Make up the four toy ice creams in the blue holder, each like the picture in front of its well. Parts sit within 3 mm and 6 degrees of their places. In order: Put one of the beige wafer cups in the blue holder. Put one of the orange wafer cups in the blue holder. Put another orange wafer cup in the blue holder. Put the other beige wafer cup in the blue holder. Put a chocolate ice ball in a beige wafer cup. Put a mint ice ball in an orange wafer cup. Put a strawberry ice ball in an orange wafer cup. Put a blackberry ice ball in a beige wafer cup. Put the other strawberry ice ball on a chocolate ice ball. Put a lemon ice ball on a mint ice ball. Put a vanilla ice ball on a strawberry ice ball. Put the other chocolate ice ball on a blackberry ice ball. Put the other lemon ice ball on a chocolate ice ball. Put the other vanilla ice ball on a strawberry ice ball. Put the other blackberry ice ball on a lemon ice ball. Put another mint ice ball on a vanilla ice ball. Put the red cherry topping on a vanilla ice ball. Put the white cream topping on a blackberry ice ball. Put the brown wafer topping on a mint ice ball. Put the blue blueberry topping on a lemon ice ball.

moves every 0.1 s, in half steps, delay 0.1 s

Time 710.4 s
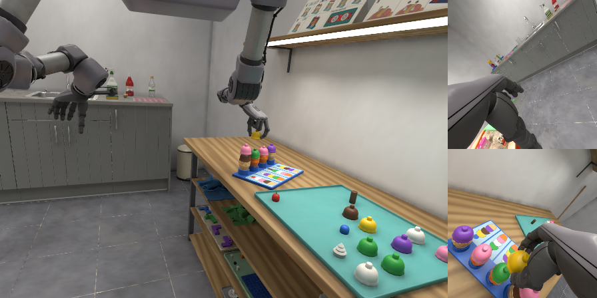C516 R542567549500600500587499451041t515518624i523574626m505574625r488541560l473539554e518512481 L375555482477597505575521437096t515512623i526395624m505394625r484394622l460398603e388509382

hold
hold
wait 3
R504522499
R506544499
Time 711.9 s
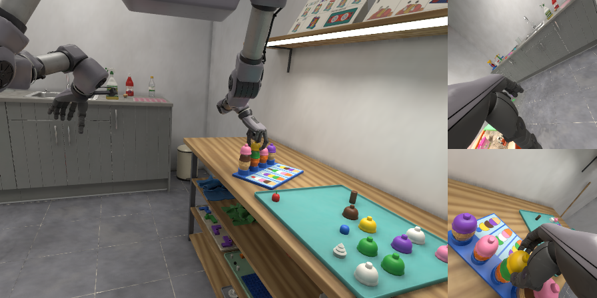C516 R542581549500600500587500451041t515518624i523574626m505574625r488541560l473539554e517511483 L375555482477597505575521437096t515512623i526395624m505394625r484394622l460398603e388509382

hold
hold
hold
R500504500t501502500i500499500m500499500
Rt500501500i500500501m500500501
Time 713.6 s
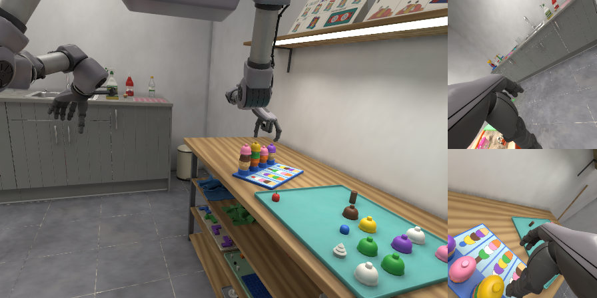C516 R553567538500600500587500451080t514499625i525594626m505594625r489540565l473538559e527518469 L375555482477597505575521437096t515512623i526395624m505394625r484394622l460398603e388509382

R584518407
R584518407
R583518405
R583518403
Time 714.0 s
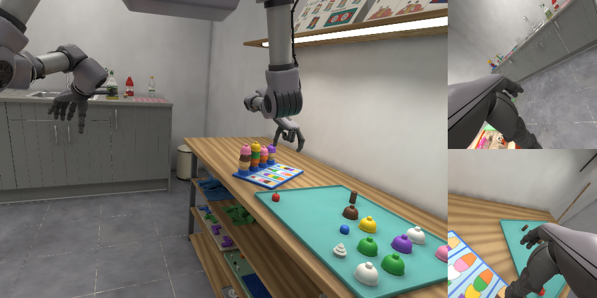C516 R572571517500600500587500451084t514497625i525597626m505596625r489540566l473538559e547519448 L375555482477597505575520437096t515512623i526395624m505394625r484394622l460398603e388509382

R581520403
R581520403
R583520403
R583522403
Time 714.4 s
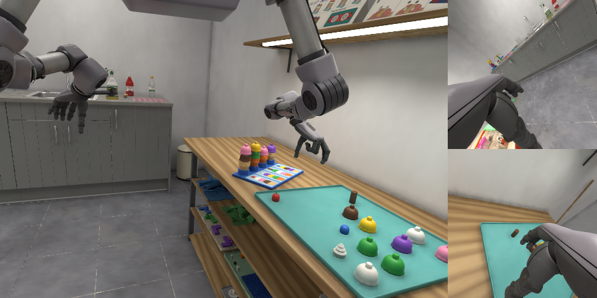C516 R589575496500600500587500451084t514497625i525597626m505596625r489540566l473538559e568510429 L375555482477597505575520437096t515512623i526395624m505394625r484394622l460398603e388509382

R581522405
R579522405
R581522403
R581524405
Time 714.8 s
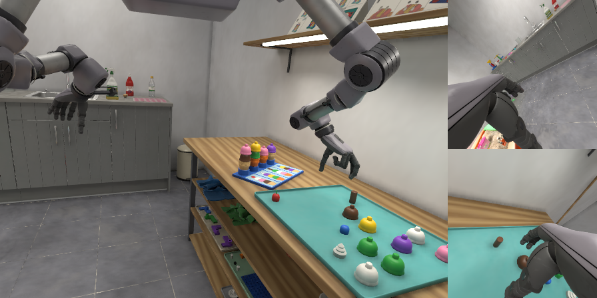C516 R607580475500600500587500451084t514497625i525597626m505596625r489540566l473538559e586491416 L375555482477597505575520437096t515512623i526395624m505394625r484394622l460398603e388509382

R582524407
R583526403
R579524405
R580526407
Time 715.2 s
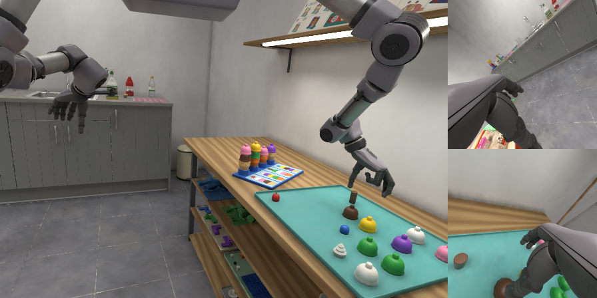C516 R623585457500600500587500451084t514497625i525597626m505596625r489540566l473538559e594478411 L375555482477597505575520437096t515512623i526395624m505394625r484394622l460398603e388509382

R578526410
R568522420
R552518436
R540516451
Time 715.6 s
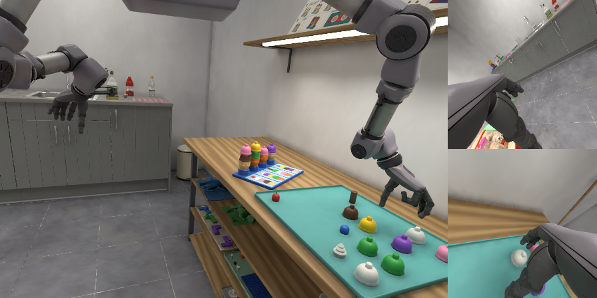C516 R642591435500600500587500451084t514497625i525597626m505596625r489540566l473538559e593477407 L375555482477597505575521437096t515512623i526395624m505394625r484394622l460398603e388509382

R527510467
R515506481
R507504493
R504502497
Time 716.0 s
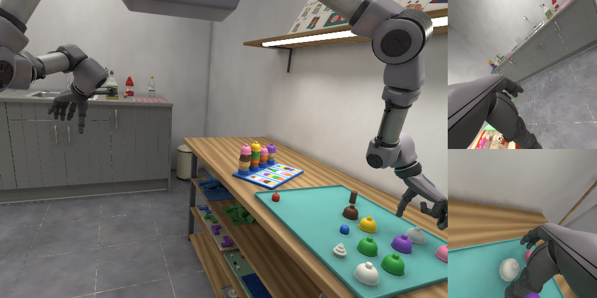C516 R648593427500600500587500451084t514497625i525597626m505596625r489540566l473538559e591479406 L375555482477597505575521437096t515512623i526395624m505394625r484394622l460398603e388509382

hold
R500500500
hold
hold
hold
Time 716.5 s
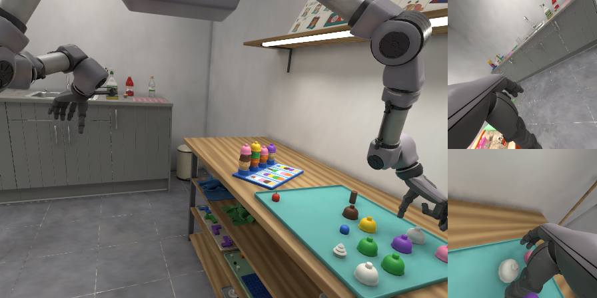C516 R649594427500600500587500451084t514497625i525597626m505596625r489540566l473538559e591479406 L375555482477597505575521437096t515512623i526395624m505394625r484394622l460398603e388509382

R498524498m500498500
R496546499t501504500i500496500m500494500
R492554499t501508500i499493500m500491500
R496548501t500510500i499490500m500490501
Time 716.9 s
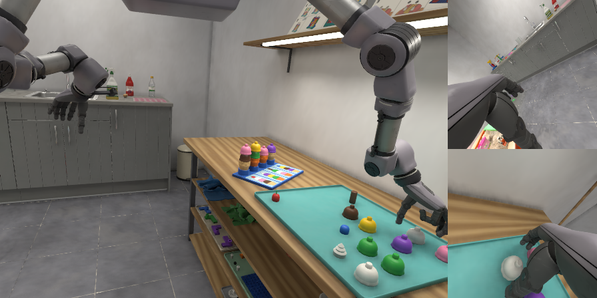C516 R648600426500600500587500451079t515499625i525594626m505592625r489540566l473538559e587485407 L375555482477597505575521437096t515512623i526395624m505394625r484394622l460398603e388509382

R500532500t500510499i499490499m500490500
R498518500t500510500i499490500m500489500
R500508498t500510500i499490500m500489500
R500504500t500511500i499490500m500490500
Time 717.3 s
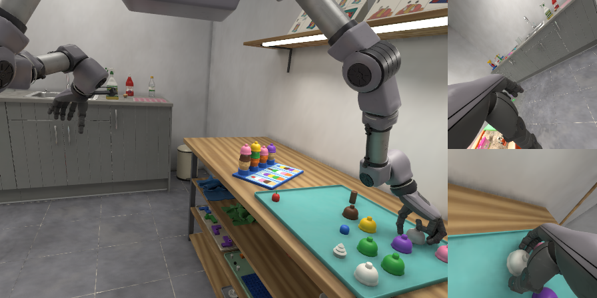C516 R648606426500600500587500451053t515512624i524581625m505579625r489540566l473538559e581494412 L375555482477597505575521437096t515512623i526395624m505394625r484394622l460398603e388509382

Rt500510500i500495500m500495500
Rt500498500i500495500m500499500
Rt500501499i500498499m500498499
Rt501503499m500497499r500500497l500500498
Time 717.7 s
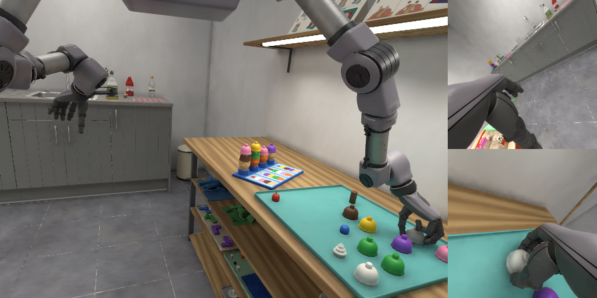C516 R648606426500600500587500451043t515516625i523575626m505573626r489540566l473538559e581495412 L375555482477597505575521437096t515512623i526395624m505394625r484394622l460398603e388509382

Rt501507499i500498500m500496499
Rr500500497l500500497
R502496500r500500497
R502484500l500500498
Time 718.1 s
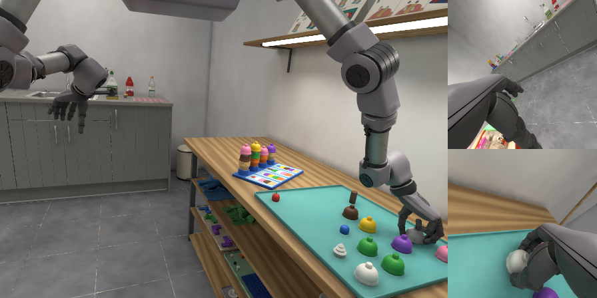C516 R648606427500600500587500451041t515517624i523574626m505572625r489540562l473538557e581495412 L375555482477597505575521437096t515512623i526395624m505394625r484394622l460398603e388509382

R500466500t500505500r500501498l500501498
R498438502
R492420513502498500500
R468428548500494502500
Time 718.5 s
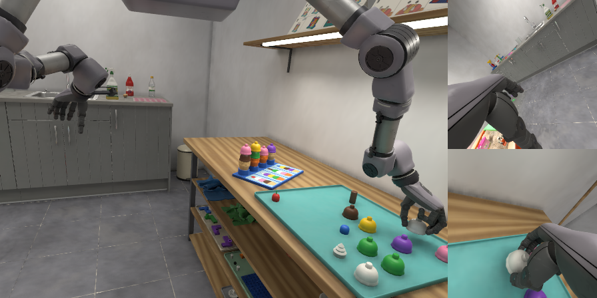C516 R648596427501600500587499451041t515517624i523574626m505572625r488541560l473539554e587486407 L375555482477597505575521437096t515512623i526395624m505394625r484394622l460398603e388509382

R441448585500490502500
R425460608500488502500
R423468610500488502500
R422472613500488502500
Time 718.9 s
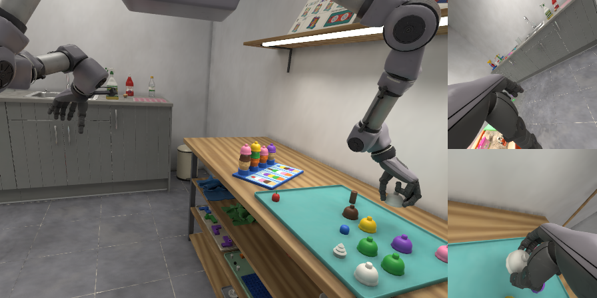C516 R635585445500600500591500458041t515517625i523574626m505572625r488541560l473539554e596472408 L375555482477597505575521437096t515512623i526395624m505394625r484394622l460398603e388509382

R422474615500488500500
R426476612500488500500
R423476610500488500500
R423474610500488502500
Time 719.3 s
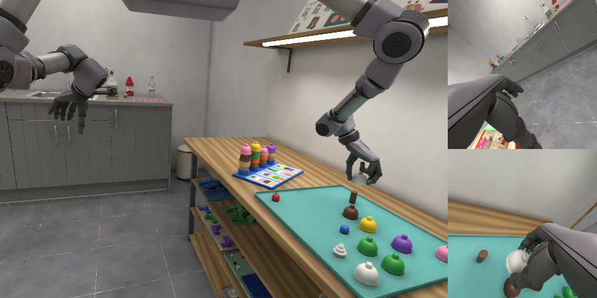C516 R619579469500600500594500466041t515517625i523574626m505572625r488541560l473539554e595478414 L375555482477597505575521437096t515512623i526395624m505394625r484394622l460398603e388509382

R425476610500488502500
R425478610500488500500
R423478610502488500500
R423478610502486500500
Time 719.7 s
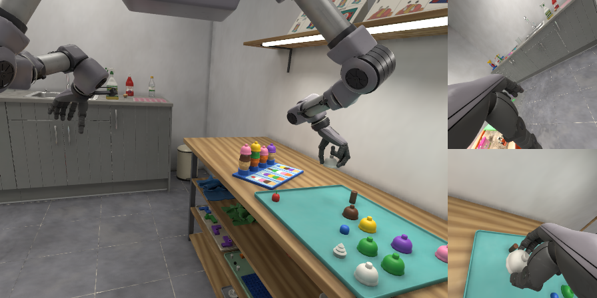C516 R604575490500600500596500473041t515517625i523574626m505572625r488541560l473539554e584495421 L376555482477597505575521437096t515512623i526395624m505394625r484394622l460398603e389509382

R425480610500486500500
R423482610500488500500
R424480612502488500500
R425482610502488500500
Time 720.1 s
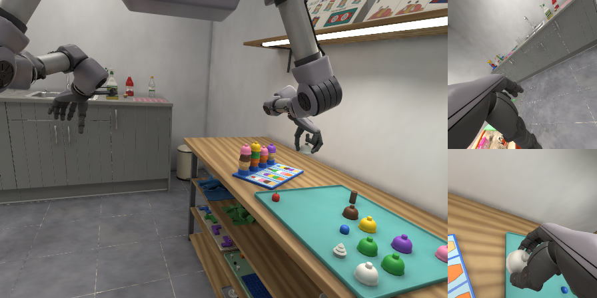C516 R585570517500600500599500484041t515517625i523574626m505572625r488541560l473539554e564513437 L375555482477597505575521437096t515512623i526395624m505394625r484394622l460398603e389509382

R423482610500488500500
R422482613500488500500
R424484612502488500500
R429488605502488500500
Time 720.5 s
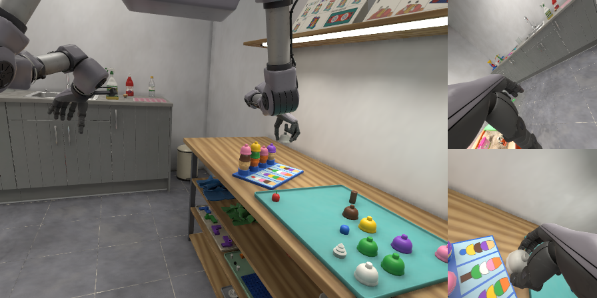C516 R569566541500600500600500493041t515517625i523574626m505572625r488541560l473539554e543519458 L375555482477597505575521437096t515512623i526395624m505394625r484394622l460398603e389509382

R435494594502490500500
R448502576500492500500
R463508555500494500500
R477512532502496500500
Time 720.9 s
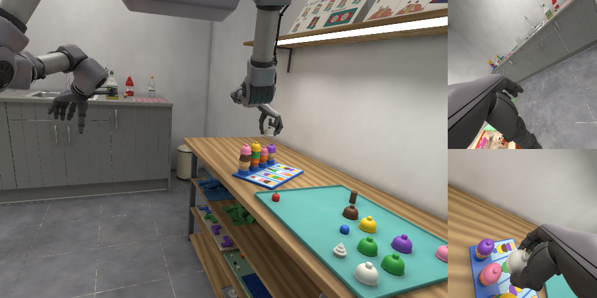C516 R556565560500600499600500500041t515517625i523574626m505572625r488541560l473539554e529514477 L375555482477597505575521437096t515512623i526395624m505394625r484394622l460398603e388509382

R487512518
R495508507
R498504502
hold
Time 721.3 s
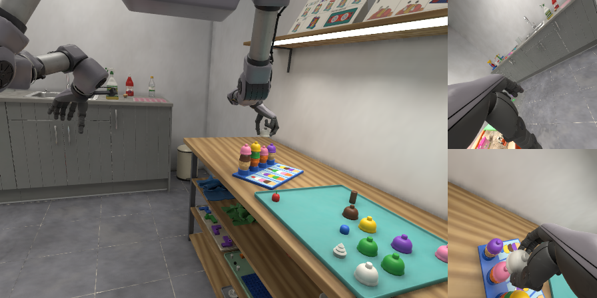C516 R553567564500600500600500501041t515517625i523574626m505572625r488541560l473539554e525512482 L375555482477597505575521437096t515512623i526395624m505394625r484394622l460398603e388509382

hold
R500500500
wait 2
R504522499
R506544501
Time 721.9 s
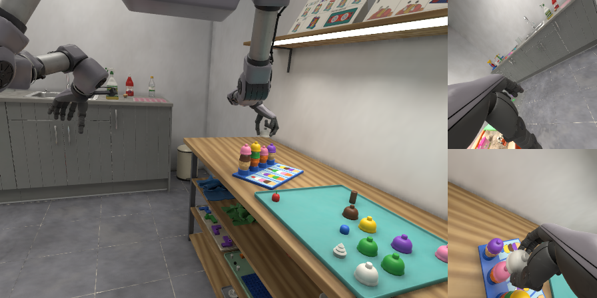C516 R553567564500600500600500501041t515517625i523574626m505572625r488541560l473539554e525512482 L375555482477597505575521437096t515512623i526395624m505394625r484394622l460398603e388509382

R506550499
R502540500
R500530500
R500522500
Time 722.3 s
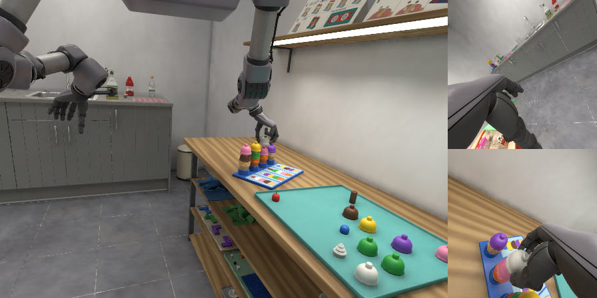C516 R554577564500600500600500501041t515517625i523574626m505572625r488541560l473539554e525511483 L375555482477597505575521437096t515512623i526395624m505394625r484394622l460398603e388509382

R500518500
R500514500
R500510500
R500508500
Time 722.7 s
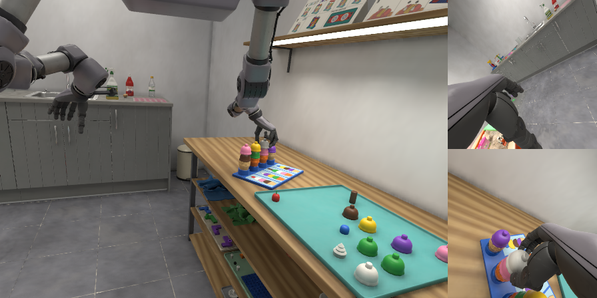C516 R554581564500600500600500501041t515517625i523574626m505572625r488541560l473539554e524511484 L375555482477597505575521437096t515512623i526395624m505394625r484394622l460398603e388509382

hold
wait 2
Rt500503500i500499500m500499500
R500504500t501500500i500500501m500499500
Rt500499500i500501500m500501500
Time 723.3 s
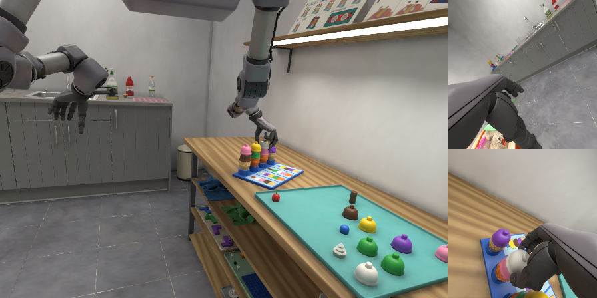C516 R554582564500600500600500501042t515517625i523574626m505572625r488541560l473539554e524511485 L375555482477597505575521437096t515512623i526395624m505394625r484394622l460398603e388509382

hold
R500500498t500499500i500501499m500502500
R500490500t500499500i500502500m500502500
R500472500t500495500i501505500m500505500
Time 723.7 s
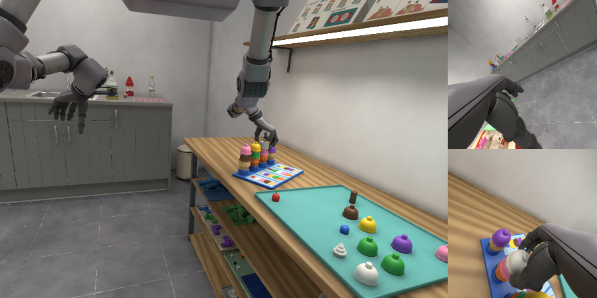C516 R554582564500600500600500501045t515515625i523576626m505574625r488541560l473539554e524511485 L375555482477597505575521437096t515512623i526395624m505394625r484394622l460398603e388509382

R502452500t500493500i501508500m500510500r500499503l500499502
R508434487500498500500t500491500i501510500m500512500r500499504l500499504
R519428466t500490500i501510500m500512500r500499505
R539454431498496500500t500489500i501510500m500511500l500500503
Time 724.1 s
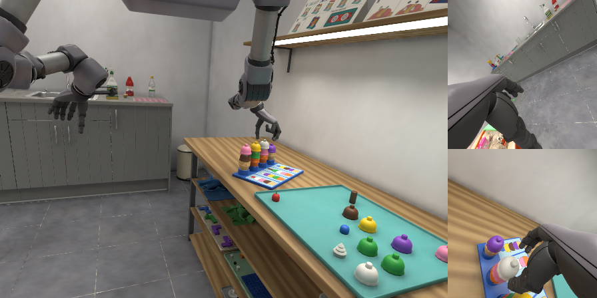C516 R555570562500600501600500502064t515507625i524586626m505585625r489540563l473538557e526513481 L375555482477597505575521437096t515512623i526395624m505394625r484394622l460398603e388509382

R558484399498496500500t500491500i501509500m500509500
R564510386500496500500t500496500
R564522386500494500500
R564526386498494500500
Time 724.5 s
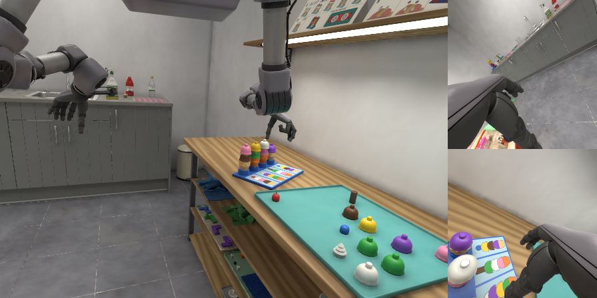C516 R567568540500600501600500505084t515497625i525596626m505596625r489540566l473538559e539519460 L375555482477597505575520437096t515512623i526395624m505394625r484394622l460398603e388509382

R562528388498496500500
R564530388500496498500
R564530386500494498500
R562532388500494500500
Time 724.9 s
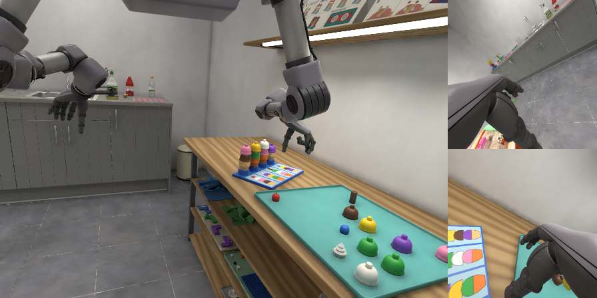C516 R581574516500600500600500509084t515497625i525596626m505596625r489540566l473538559e556516435 L375555482477597505575520437096t515512623i526395624m505394625r484394622l460398603e388509382

R564534386500494500500
R564534386500496500500
R560534388500496502500
R562536388500494500500
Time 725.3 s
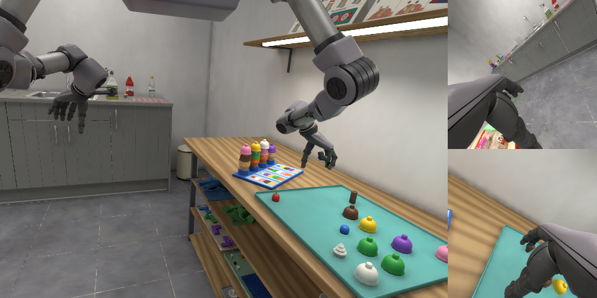C516 R595581491500600500599500513084t515497625i525596626m505596625r489540566l473538559e573503414 L375555482477597505575520437096t515512623i526395624m505394625r484394622l460398603e388509382

R563538390
R556536397500496500500
R553532406500496500500
R544526422500496500500
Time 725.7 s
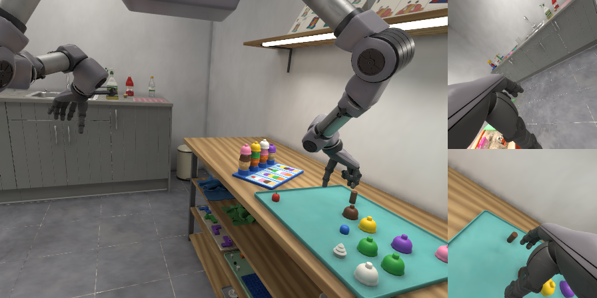C516 R607589468500600500599500517084t515497625i525596626m505596625r489540566l473538559e581489402 L375555482477597505575521437096t515512623i526395624m505394625r484394622l460398603e388509382

R531522442
R520516464
R512510478
R506504489498498500500
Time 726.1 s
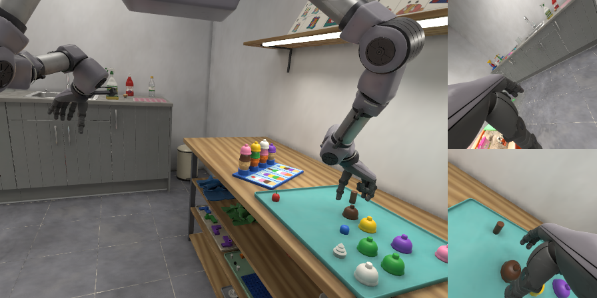C516 R613593458500600501598500519084t515497625i525596626m505596625r489540566l473538559e582485398 L375555482477597505575521437096t515512623i526395624m505394625r484394622l460398603e388509382

R503502495
R502500500500500500500
R500500500
hold
